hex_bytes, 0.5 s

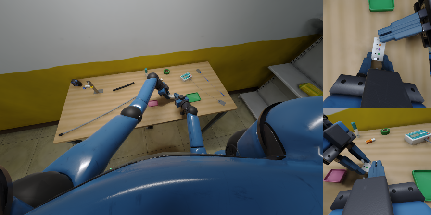R 111 691 511, -36 36 86, 92 -1 39, 3. L 54 715 520, 50 86 -1, -3 1 -100, 31. Camera 765, 0 87 50, 100 0 0

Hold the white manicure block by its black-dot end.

7B680281D80680D818CDA800800800800800800FFF
